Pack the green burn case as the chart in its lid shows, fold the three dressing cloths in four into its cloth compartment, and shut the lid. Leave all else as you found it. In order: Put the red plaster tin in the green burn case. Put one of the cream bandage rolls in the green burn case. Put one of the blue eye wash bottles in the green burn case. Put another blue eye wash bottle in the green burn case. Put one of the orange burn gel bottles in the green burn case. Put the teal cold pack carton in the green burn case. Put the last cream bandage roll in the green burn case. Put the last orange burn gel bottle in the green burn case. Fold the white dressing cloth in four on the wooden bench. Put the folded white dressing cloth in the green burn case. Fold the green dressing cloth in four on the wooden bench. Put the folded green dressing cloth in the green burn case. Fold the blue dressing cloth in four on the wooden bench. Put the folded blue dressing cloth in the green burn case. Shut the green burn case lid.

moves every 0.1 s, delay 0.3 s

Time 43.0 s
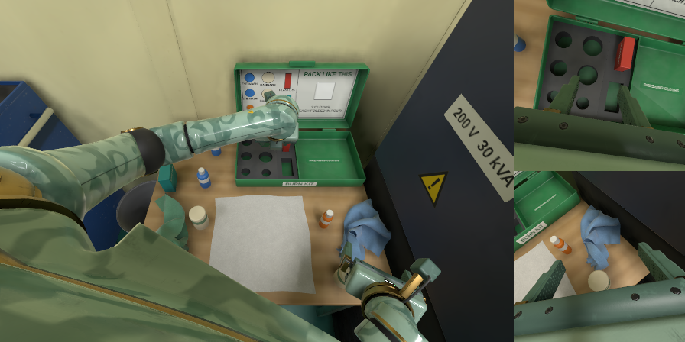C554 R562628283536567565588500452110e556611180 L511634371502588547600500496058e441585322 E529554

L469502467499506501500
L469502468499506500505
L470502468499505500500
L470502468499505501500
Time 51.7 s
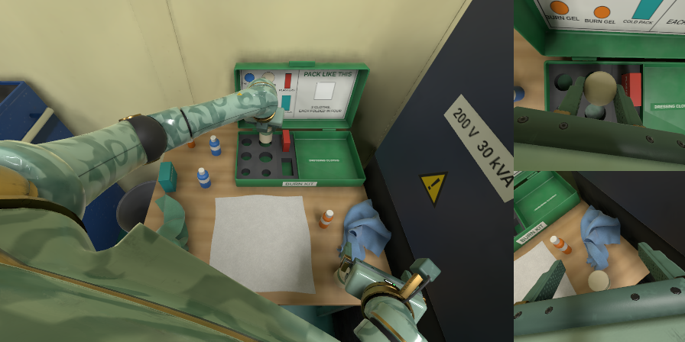C554 R562629283536567565588499452110e556611180 L508639394510588546598500479043e444580326 E529554

hold
hold
hold
L500501501
L500502502
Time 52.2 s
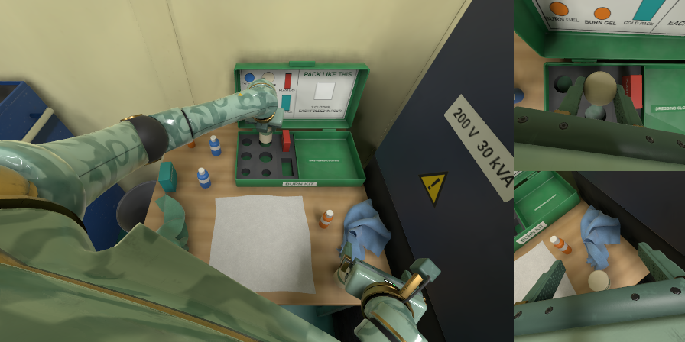C554 R562629283536567565588499452110e556611180 L508639394510588546598500479043e445581326 E529554

L500504502
L500506503
L500508503
L499507503
L500505501
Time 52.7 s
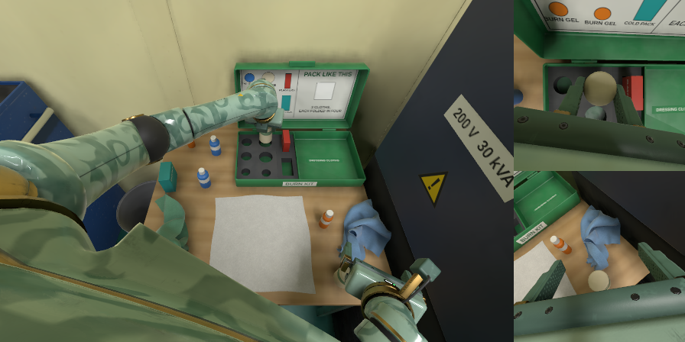C554 R562629283536567565588499452110e556611180 L508641395510588546598500479043e446581325 E529554

L500503500
hold
hold
hold
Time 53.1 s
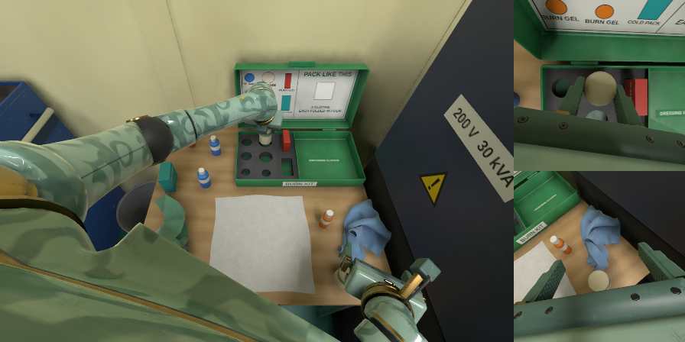C554 R562629283536567565588499452110e556611180 L508644396510588546598500479043e448581325 E529554

L500501500
L500502499
L500503499
L499503500
L499504500
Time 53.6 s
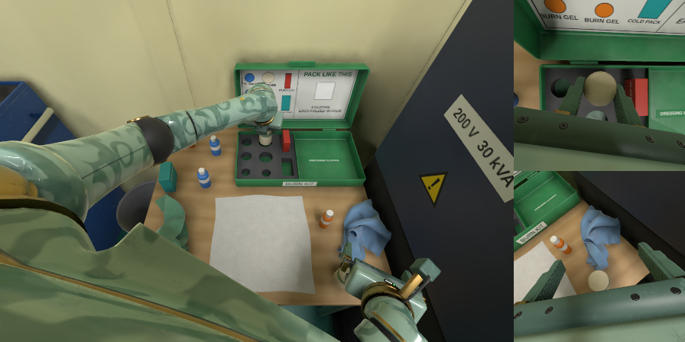C554 R562629283536567565588499452110e556611180 L508644396510588546598500479043e448581325 E529554

L500504500
L500503499
L500501500
hold
